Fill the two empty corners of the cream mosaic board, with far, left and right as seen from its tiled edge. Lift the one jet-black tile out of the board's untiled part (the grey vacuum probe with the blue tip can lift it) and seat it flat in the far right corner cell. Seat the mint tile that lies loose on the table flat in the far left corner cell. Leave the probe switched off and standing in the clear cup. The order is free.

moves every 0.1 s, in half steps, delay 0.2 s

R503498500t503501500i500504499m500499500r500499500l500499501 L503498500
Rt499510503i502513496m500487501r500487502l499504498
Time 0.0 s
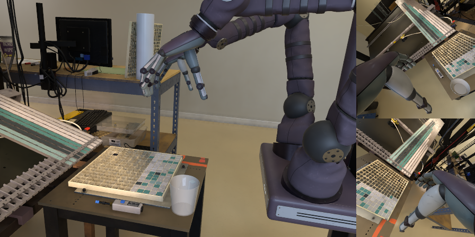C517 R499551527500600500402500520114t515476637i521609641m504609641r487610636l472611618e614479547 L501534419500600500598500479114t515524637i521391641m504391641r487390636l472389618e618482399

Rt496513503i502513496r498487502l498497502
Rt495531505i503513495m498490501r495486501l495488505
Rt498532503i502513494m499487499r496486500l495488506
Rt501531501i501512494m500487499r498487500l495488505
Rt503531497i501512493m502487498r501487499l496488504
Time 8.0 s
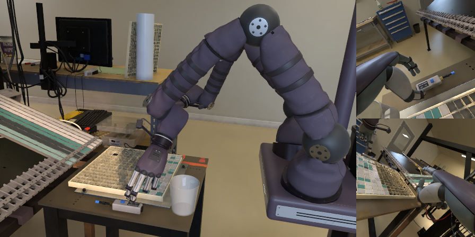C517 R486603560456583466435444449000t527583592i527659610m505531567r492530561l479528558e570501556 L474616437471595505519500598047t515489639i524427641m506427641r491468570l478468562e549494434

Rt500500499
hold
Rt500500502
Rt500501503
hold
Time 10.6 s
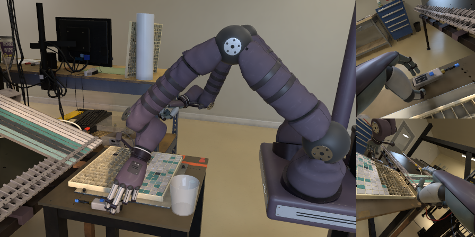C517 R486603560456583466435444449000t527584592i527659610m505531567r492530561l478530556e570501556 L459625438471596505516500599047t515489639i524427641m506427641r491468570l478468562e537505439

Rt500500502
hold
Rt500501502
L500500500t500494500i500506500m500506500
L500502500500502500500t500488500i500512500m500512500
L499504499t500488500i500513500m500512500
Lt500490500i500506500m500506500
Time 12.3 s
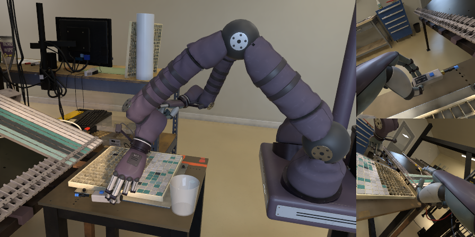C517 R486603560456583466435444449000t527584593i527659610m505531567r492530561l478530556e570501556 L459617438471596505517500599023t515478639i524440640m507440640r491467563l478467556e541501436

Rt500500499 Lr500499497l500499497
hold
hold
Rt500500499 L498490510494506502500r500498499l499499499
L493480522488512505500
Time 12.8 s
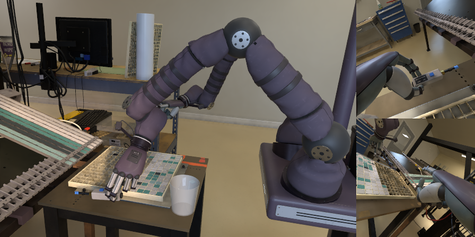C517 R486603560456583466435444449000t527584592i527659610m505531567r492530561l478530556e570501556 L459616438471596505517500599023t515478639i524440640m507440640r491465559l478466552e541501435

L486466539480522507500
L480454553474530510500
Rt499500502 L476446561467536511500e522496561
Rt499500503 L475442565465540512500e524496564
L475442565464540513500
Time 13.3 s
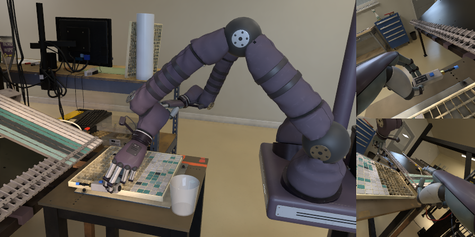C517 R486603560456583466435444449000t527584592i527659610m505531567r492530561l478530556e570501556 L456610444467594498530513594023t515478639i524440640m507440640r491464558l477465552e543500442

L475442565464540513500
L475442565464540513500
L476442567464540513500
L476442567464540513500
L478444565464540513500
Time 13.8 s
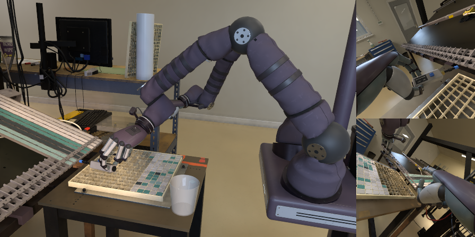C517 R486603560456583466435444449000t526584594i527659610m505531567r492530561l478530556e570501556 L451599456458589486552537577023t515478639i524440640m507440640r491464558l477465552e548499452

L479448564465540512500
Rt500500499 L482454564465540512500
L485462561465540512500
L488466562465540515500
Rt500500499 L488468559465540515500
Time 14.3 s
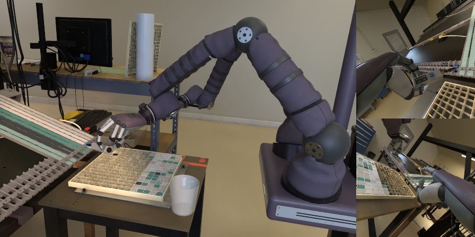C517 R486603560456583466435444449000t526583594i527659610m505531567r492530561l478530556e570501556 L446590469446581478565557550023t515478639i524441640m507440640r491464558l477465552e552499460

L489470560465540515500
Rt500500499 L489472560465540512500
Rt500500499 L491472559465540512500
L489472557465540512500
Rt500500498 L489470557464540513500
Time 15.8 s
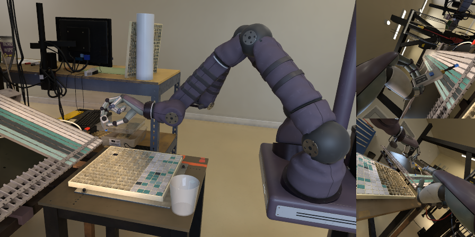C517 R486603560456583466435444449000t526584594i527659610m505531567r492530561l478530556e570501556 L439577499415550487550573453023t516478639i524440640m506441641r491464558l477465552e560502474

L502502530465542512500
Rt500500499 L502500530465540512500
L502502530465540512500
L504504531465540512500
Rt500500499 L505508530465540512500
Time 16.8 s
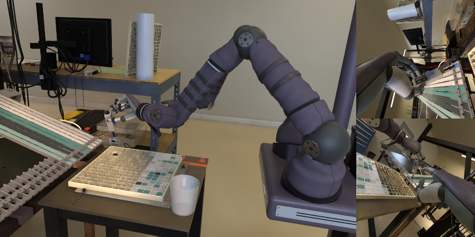C517 R486603560456583466435444449000t526584593i527659610m505531567r492530561l478530556e570501556 L440579513408536515502542409023t516478639i524440640m506441641r491464558l477465552e556504473

R465518472500494500500 L508516527465540512500t501482496i499508498e482514500
R447528461500492500500t500500499 L508516527467540511500e483516502
R432536450500490500500 L507516529467540511500
R424540444500488500500t500500502 L507516529467540511500
R423542443500488500500 L506512524470536511500
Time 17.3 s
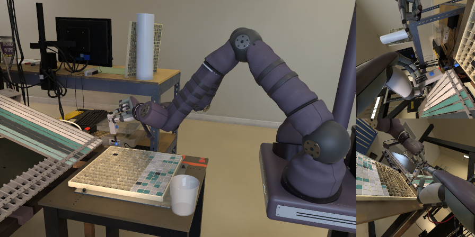C517 R479607555457583464437444447000t527584591i527659610m505531567r492530561l478530556e564505554 L441583521412535533472517406023t516478639i525440641m506440641r491464558l477465552e552507473

R428540446501488501500e441558475 L506508519475528508500
R442532455t500500501 L505504512484518503500
R458522465500494503500
R474512477 L503500500497504500500
R487506488500498500500
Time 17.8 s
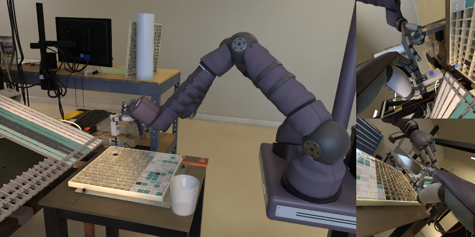C517 R466614546460583461441444442000t527584594i527659610m505531567r492530561l478530556e554515550 L442585525417536542455501411023t516478639i525440641m506440641r491464558l477465552e551509473

L501498499
Lt500483495i498509496
hold
Rt500500499
hold
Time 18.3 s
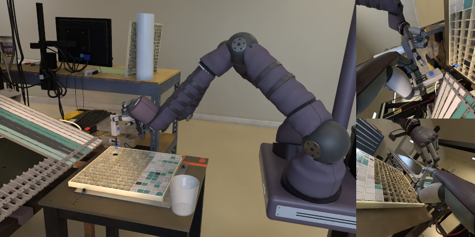C517 R465615545460583460441444442000t527584594i527659610m505531567r492530561l478530556e553517550 L442585525417536543455501411023t515478639i524440641m506440641r491464558l477465552e550509473

hold
R491494492t500500499
R478490487
R467486481t500500499
R464486481t500500499
R467488481t500500499
R474492483t500500499
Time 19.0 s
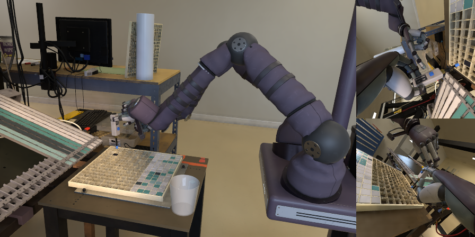C517 R461614543461583461441444442000t527583592i527659610m505531567r492530561l478530556e552517549 L442585525417536543455501411023t515478639i524440640m506440641r491464558l477465552e550509473

R482500486
R489508491t500500502
R496514496t500501503
R499516499i499500501
R503516500i498498503
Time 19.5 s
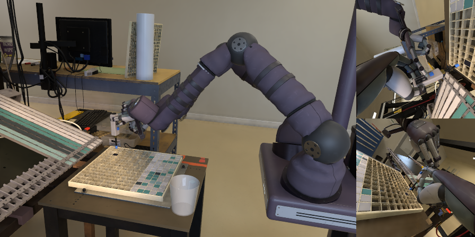C517 R457614541461583460441444441000t527583591i528659610m505531567r492530561l478530556e551519548 L442585525417536543455501411023t515478639i524440640m506440641r491464558l477465552e550509473

R503516500t500500501i497497505
R503514500i497496505
R503508500
R515498502501500499500i499501498
R529492509504500496500i500503495
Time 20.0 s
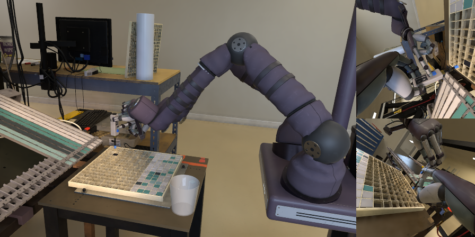C517 R457617541460583460442444442000t527584595i526659611m505531567r492530561l478530556e549521548 L442585525417536543455501411023t515478639i524440640m506440641r491464558l477465552e550509473

R537498515509500492500t500500499i501503495 L502500496
R536506519513500488500i503502497 L502508496500500503500t500483496i499509497m500508496
R533516522515500484500i501499501 L502518493500500506500
R533522522517500483500t500500499i500498503 L502526493498500507500
R531524523517500483500i499498504 L502524493
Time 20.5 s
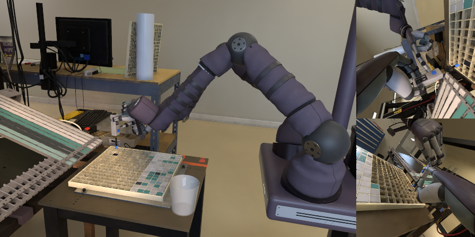C517 R462617543463586464439449439000t527584594i528662606m505531567r492530561l478530556e552518548 L442586525417536543455501411023t515478639i524440640m506440641r491464558l477465552e550510473

R529522520515500484500 L502520496500500506500
R522516516t500500499 L502512496
R514510509507500493500i500501498
Ri500503496
Rt500500499i501504495
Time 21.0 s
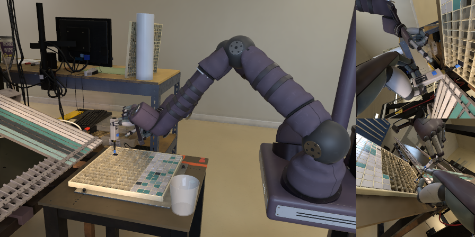C517 R467622548472592472435461435000t527584593i527660610m505531567r492530561l478530556e552516547 L442590524416533542455499411023t515478639i525440640m507440641r491464558l477465552e549512474

Ri501504495
L501498499
Rt500500499i500499501
Ri500499501
Ri500499501
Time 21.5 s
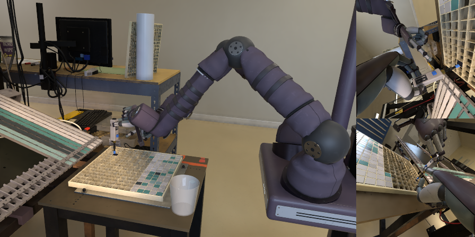C517 R468623548473593473434462435000t527584592i528663606m505531567r492530561l478530556e552516547 L442590524416533542455499411023t515478639i525440640m507440641r491464558l477465552e549512475

Rt500500502i499497503 L503502497503500500500
Rt500500503 L503506497506500500500
L503508497
L501508499504500499500
L501506499
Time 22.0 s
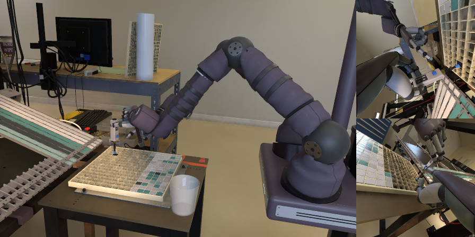C517 R468623548473593473434462435000t527584593i527659610m505531567r492530561l478530556e552516547 L442591524416532543455500411023t515478639i525440640m507440641r491464558l477465552e548512475

L501504499
hold
hold
Li498508498m499509496
hold
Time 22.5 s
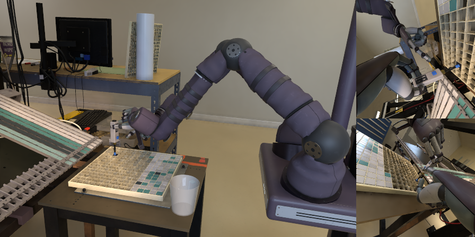C517 R468623548473593473434462435000t527584594i527659610m505531567r492530561l478530556e552516547 L442592524416532543455502411023t515478639i525440640m507440641r491464558l477465552e547513474

L501494499
Rt500500499 L501490499
L501486499
L501484499
Rt500500499 L501480499
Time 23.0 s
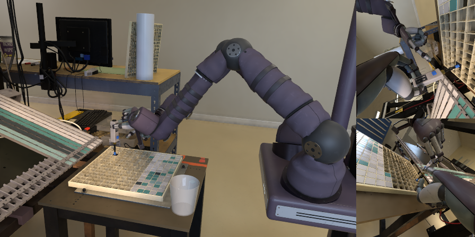C517 R468623548473593473434462435000t527583593i527659610m505531567r492530561l478530556e552516547 L442592524416533543455501411023t515478639i524440641m506440641r491464558l477465552e548513474

L501480499
L503482497
Rt500500499
hold
L501496499
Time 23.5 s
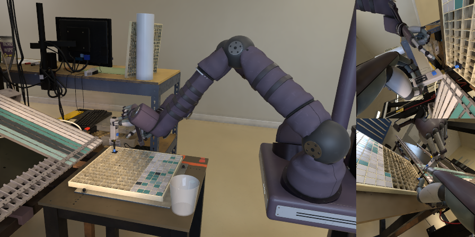C517 R468623548473593473434462435000t527583592i527659610m505531567r492530561l478530556e552516547 L442589524416532543455501411023t515478639i524440641m506440641r491464558l477465552e548511473

Rt500500499
hold
Rt500500502
hold
R501498501t500501503 L501498499501500501500
R496498514501504499500 L500500506504500502500
R491500529501508499500 L498502513507500505500
R485500543501510499500e491516505 L494506527512500508500e486532518
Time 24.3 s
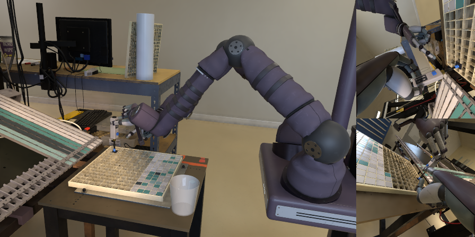C517 R468623549473593474434462435000t527584594i527659610m505531567r492530561l478530556e552516547 L442589524416532543455502411023t515478639i524440641m506440641r491464558l477465552e548511473

R481502548501512499500 L489510539519500513500e480544523
R481502551503512497500 L487512549523500514500e474554525
R481502548503512497500 L486512550526500514500e475556523
R481500548503510497500 L489510542522500513500
R483500544501510499500 L492506531516500510500
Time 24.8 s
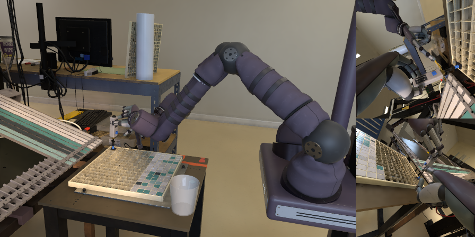C517 R465624557473593476430464439000t527584594i527659610m505531567r492530561l478530556e551518548 L440590531414523546454508411023t515478639i524440641m506440641r491464558l477465552e546516476

R488500535501508499500 L496502520511500506500
R494500521 L498500510
Rt500500499 Lt502483497i499509497
hold
hold
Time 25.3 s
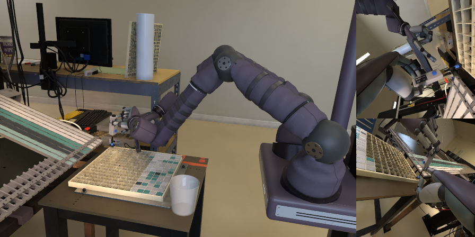C517 R462624565473594479426466443000t527584594i527659610m505531567r492530561l478530556e550521550 L439591537413514548454514412023t515478639i524440641m506440641r491464558l477465552e543523479

hold
hold
Rt500500499
L501496499
hold
Rt500499499
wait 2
Rt500500499 L502500496499498501500
L503504495499496501500
L503506495
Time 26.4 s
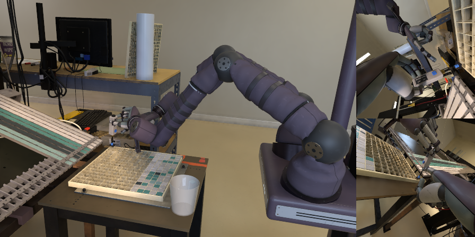C517 R462624565473594479426466443000t527583592i527659610m505531567r492530561l478530556e550521550 L438591537413514548454514412023t516478640i525440641m506440641r491464558l477465552e543523479

L503506495
Rt499500502 L503504497499498501500
Rt499501503
L501500499
L501500499500500500500
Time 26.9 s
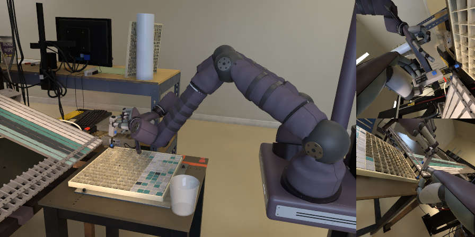C517 R462624565473594479426466443000t526584593i527659610m505531567r492530561l478530556e550521550 L439592536412514546455512411023t516478640i525440641m506440641r491464558l477465552e543523479

Rt500500501
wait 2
L503496497
Rt500500499 L503494495
L505494493
L506496492
L506498492
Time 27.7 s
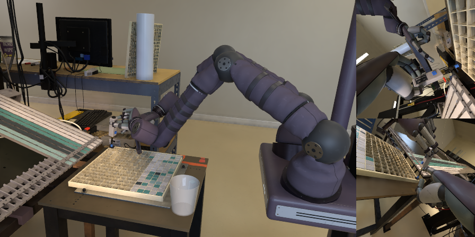C517 R462624565473594479426466443000t526584594i527659610m505531567r492530561l478530556e550521550 L439592536412514546455512411023t516478640i525440641m506440641r491464558l477465552e543523479

Rt500500499 L506498492
L501496499495500497500
L497492505490500495500
Rt500500499 L492490512486500491500
L490490516484500488500
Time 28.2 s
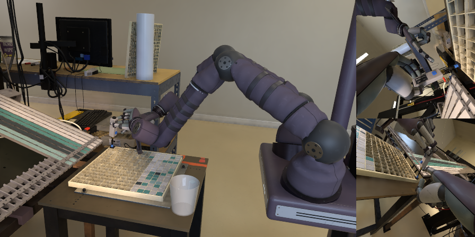C517 R462624565473594479426466443000t526584593i527659610m505531567r492530561l478530556e550521550 L439592535413515546455512411023t516478640i525440641m506440640r491464558l477465552e544523479

Rt500500499 L487492519481500487500
Rt500500499 L487492519481500487500
L487492519482500489500
Rt500500499 L488494516484500490500
L491494514486500491500
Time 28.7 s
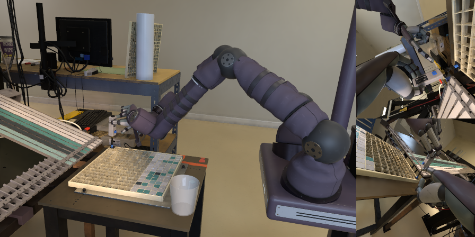C517 R462624565473594479426466443000t526583592i527659610m505531567r492530561l478530556e550521550 L437592539414527544456505410023t516478640i525440641m506440640r491464558l477465552e545521479

Rt500500502 L492496512
L495496510493500495500
L497498505
Rt500501501 Lt500483496m500508497
L501498499500500500500
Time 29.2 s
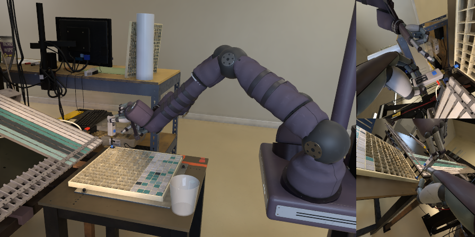C517 R462624565473594479426466443000t526584593i527659610m505531567r492530561l478530556e550521550 L435592542416534541456500410023t516478640i525440641m506440640r491464558l477465552e546520480

hold
hold
hold
R491500490
R480500478
R471502470
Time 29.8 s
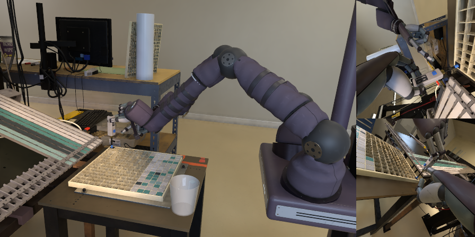C517 R462624565473594479426466443000t526584594i527659610m505531567r492530561l478530556e550522550 L435592542416535541456500410023t516478640i525440641m507440641r491464558l477465552e546520480

R468502467
R471500470t500499499
R473498476
R481494485
R489490491t500500499
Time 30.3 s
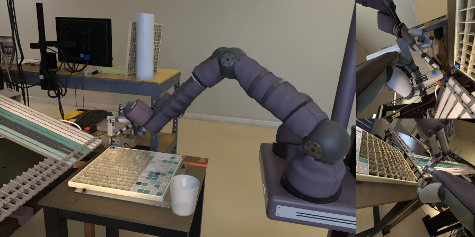C517 R456625559473594479426466442000t526584593i527659610m505531567r492530561l478530556e548524548 L435592542416535541456500410023t516478640i525440641m507440641r491464558l477465552e546520480

R495486497
R497486497t500500499i500500501
R499484499i500500501
R500484497t500500499i500501500
Ri499502497
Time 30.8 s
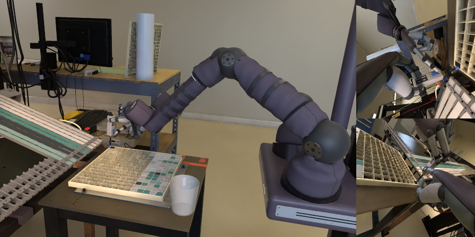C517 R454623559473594479426466442000t527583592i527658612m505531567r492530561l478530556e548524547 L435592542416534541456500410023t515478639i525440641m507440641r491464558l477465552e546520480

R504492499t500500499i498504495
R515500502
R529504509t500500502i497504495 L501498499
R540510524t500500503i498504495
R543512534i500504495
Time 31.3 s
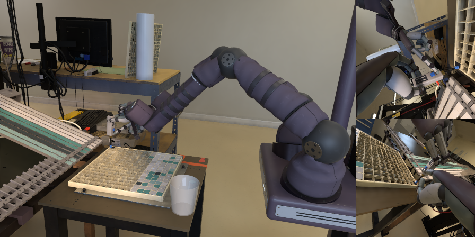C517 R455622559473594479426466442000t527584591i526659611m505531567r492530561l478530556e548523547 L435592542416534541456500410023t515478639i525440641m507440641r491464558l477465552e546520480

R535512533i502504495
R523508523t500501501i502502497
Ri502500499
Lt502484496i498509497
Ri501502497
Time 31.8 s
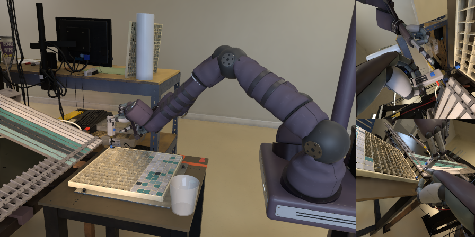C517 R461625564473594479426465443000t527584595i527662608m505531567r492530561l478530556e550522551 L435592542416535541456500410023t515478639i525440641m507440641r491464558l477465552e546521480

hold
Rt500500499
Ri500503496 Lt502483496
R503496497
R504488496497500505500 L503494497
R505478493494500511500i500501499 L503488497
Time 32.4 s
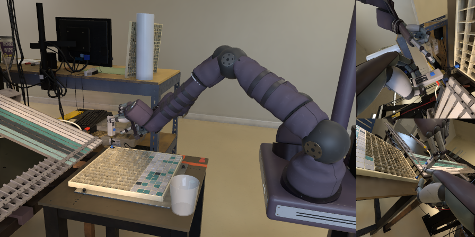C517 R461625564473594479426466443000t527584594i527662607m505531567r492530561l478530556e550522551 L435592542416535541456500410023t516478640i524440641m507440641r491464558l477465552e546521480

R508472491489500515500t500500499 L506482498
R506468489486500518500 L509474498501500499500
R508468488485500519500i500499501 L513470497
R507466486485500519500t500499499i500499502 L516468497504500499500
R507470486486500518500i500498502 L516472497
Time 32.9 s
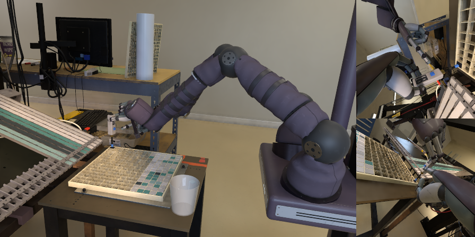C517 R462621563466590474429457445000t527584593i527663605m505531567r492530561l478530556e552520553 L436590542416535541456500410023t516478640i524440641m507440641r491464558l477465552e547518479

R506470489488500516500 L513476497
R506478492492500512500t500500499i500502497 L509482498501500499500
R505484493494500508500t500500499i501504495e500500500
hold
Ri500503496 L503496497
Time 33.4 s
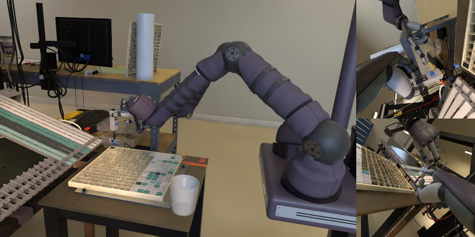C517 R462616561457584467433446449000t527583592i527659611m505531567r492530561l478530556e554519555 L438585542416534542456502410023t516478640i524440641m507440641r491464558l477465552e548515478

Rt500500502i500501498
Rt500501503
Ri500502498
hold
R499498496
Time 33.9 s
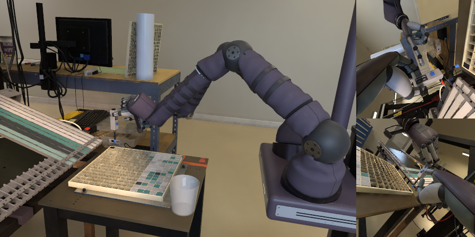C517 R462615560456583466434444449000t527584594i527660609m505531567r492530561l478530556e554518555 L438585542416535542456502410023t516478640i524440641m507440641r491464558l477465552e549515478

R488496489i500498502
R477492483i500497504
R466490477i500496504
R462488475500502500500i500498502
R466492477
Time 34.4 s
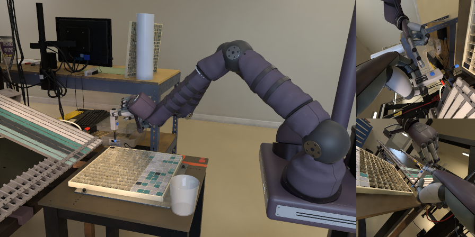C517 R460614559456583466435444449000t527584594i527661608m505531567r492530561l478530556e553519554 L438585542416535542456502410023t516478640i524440641m507440641r491464558l477465552e549515478

R473494481
R482502486
R491508492
R496514496t500500499
R499516499i498500501
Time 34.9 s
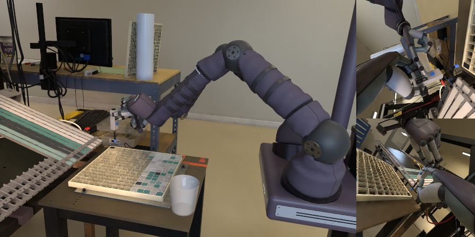C517 R455614556456583466434444450000t527584594i528659610m505531567r492530561l478530556e551521552 L438585542416535542456502410023t516478640i524440641m507440641r491464558l477465552e549515478

R501516499 Lt500483496m499508497
R501516499i497498502
R501512499i497499500
R503506500t500499499i497502497
R515496502501500499500i498500500
